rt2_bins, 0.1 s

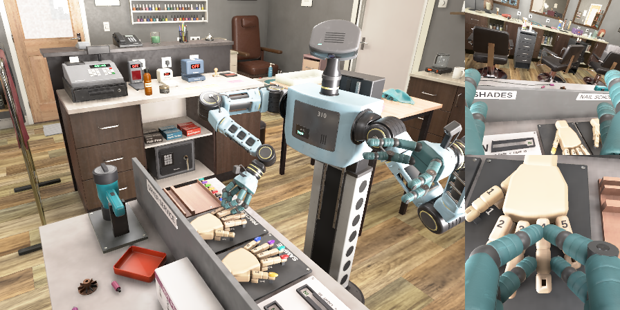R 447 -63 52, 75 -1 -67, -1 -100 1, 0, tips 19 -6 130, 19 7 130, -19 15 131, -19 -13 131. L 423 431 393, 92 -40 -7, -37 -90 24, 112, tips 19 66 131, 19 -66 131, -19 -66 131, -19 66 131. Base. Camera 1051 706 704, -57 -71 -42, -78 62 1

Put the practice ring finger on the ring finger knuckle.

0 128 128 128 128 128 128 230 128 123 129 128 132 129 128 130 129 128 125 129 128 128 128 128 128 128 0 128 128 128 128 128 128 128 128 128 128 128 128 128 128 128
